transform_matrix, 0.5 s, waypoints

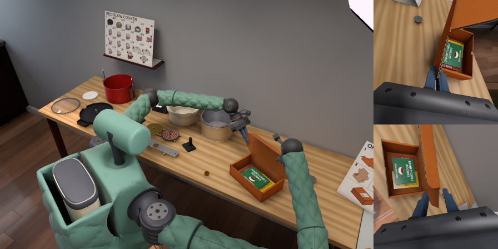R 760 -270 262, 49 39 -78, 83 6 55, 36. L 800 9 156, 4 -70 -71, -100 -7 1, 5. Base. Camera -215 -872 1289, 45 65 -62, 81 -58 -2
right matrix: -0.256 0.835 0.487 0.760 0.921 0.057 0.386 -0.270 0.294 0.548 -0.783 0.262; gripper: 0.036
left matrix: 0.057 -0.998 0.042 0.800 -0.711 -0.070 -0.700 0.009 0.701 0.010 -0.713 0.156; gripper: 0.005
base: 0.000 0.000 0.000

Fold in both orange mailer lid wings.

right matrix: -0.045 0.998 -0.052 0.826 0.722 0.068 0.688 -0.339 0.690 -0.006 -0.724 0.209; gripper: 0.040
left matrix: 0.062 -0.997 0.040 0.802 -0.716 -0.073 -0.694 0.008 0.695 0.015 -0.718 0.155; gripper: 0.007
base: 0.000 0.000 -0.001
